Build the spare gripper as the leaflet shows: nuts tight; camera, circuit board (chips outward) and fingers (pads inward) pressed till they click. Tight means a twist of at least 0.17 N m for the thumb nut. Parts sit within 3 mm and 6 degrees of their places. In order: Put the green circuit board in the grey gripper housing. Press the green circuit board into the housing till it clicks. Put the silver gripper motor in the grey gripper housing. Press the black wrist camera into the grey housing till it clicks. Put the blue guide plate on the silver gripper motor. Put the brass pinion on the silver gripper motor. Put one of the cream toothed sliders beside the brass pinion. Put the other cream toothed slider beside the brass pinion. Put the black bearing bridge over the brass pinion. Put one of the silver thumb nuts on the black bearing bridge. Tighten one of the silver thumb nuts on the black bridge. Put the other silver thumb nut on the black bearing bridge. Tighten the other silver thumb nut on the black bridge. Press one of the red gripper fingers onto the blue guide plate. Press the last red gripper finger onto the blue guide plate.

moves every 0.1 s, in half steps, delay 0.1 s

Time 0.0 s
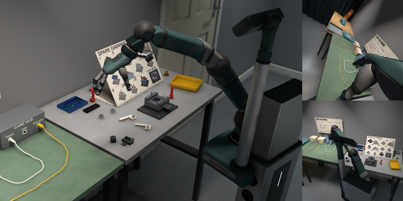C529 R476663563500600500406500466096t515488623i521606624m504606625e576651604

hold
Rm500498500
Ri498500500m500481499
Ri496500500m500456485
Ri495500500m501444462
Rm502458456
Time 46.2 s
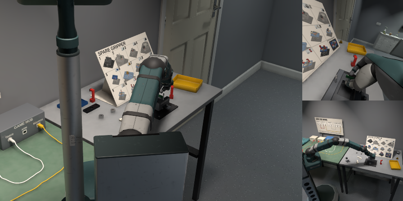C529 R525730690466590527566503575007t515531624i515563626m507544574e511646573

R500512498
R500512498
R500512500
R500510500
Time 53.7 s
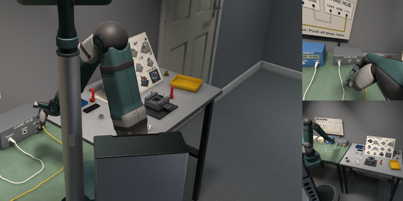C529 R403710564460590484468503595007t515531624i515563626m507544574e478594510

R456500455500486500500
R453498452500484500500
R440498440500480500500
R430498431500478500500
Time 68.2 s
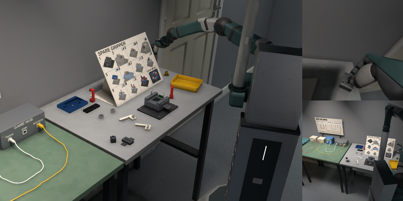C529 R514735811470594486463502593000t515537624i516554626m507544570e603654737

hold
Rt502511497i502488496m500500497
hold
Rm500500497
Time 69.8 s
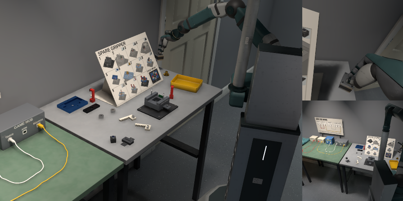C529 R528718799466593487466500594000t515537624i516554626m507544563e613627728

R559466446498504502500
R559466444498504502500
R557466442498504502500
R550468439497502504500
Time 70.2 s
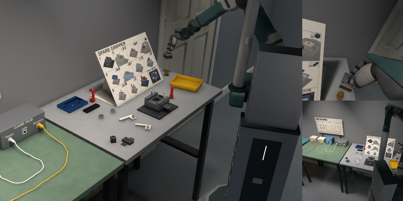C529 R540711788463592487469500595000t515537624i516554626m507544563e622613720

R535474431497498504500
R516480422498494502500
R497488417498492502500
R482496416497490504500
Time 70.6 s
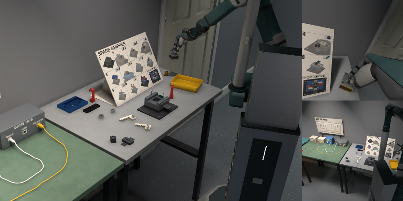C529 R547707774461591486467500594000t515537624i516554626m507544563e629604710

R477500415497488504500
R475500415497486504500
R475498415497486504500
R473498415497486504500
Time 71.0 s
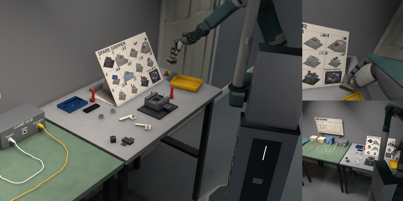C529 R542707757460590482459500591000t515537624i516554626m507544563e631601704

R473498415497486504500
R475500415497486504500
R475498415497486504500
R475498415497486504500
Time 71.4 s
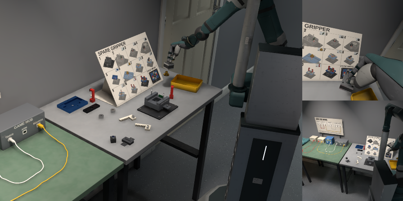C529 R537707740460589477451500587000t515537624i516554626m507544563e630600698

R473498415497486504500
R473500415497486504500
R475500415497486504500
R475498413497486504500t503511497i502489496m500501500
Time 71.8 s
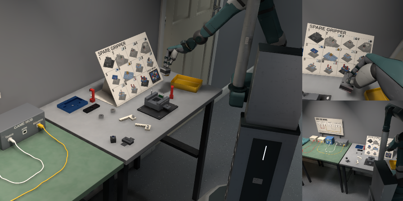C529 R532707723461587472442500582000t515537624i516554626m507544563e630599694

R475498413497484504500
R475498413498484502500
R475500415496486501500
R475498415495486503500
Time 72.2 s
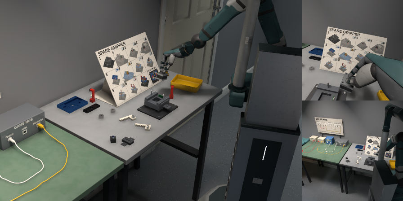C529 R527707705463586466433500575000t515537625i516554626m507545563e628599689

R476502417495486503500
R478506422497486504500
R484520445498490502500
R493528469
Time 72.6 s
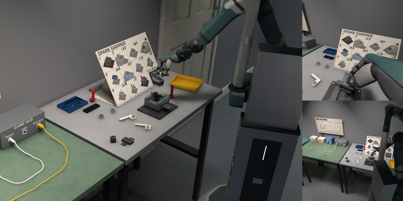C529 R523708690464585461427500568000t515537625i516554626m507545563e625600685

R498522488
hold
hold
hold
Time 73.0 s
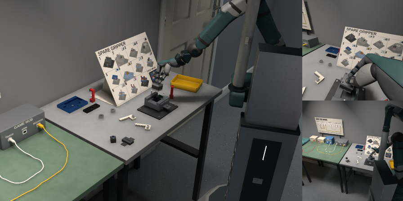C529 R522712687465585460426501567000t515537625i516554626m507545563e621602685

hold
hold
hold
R502512498500500502500
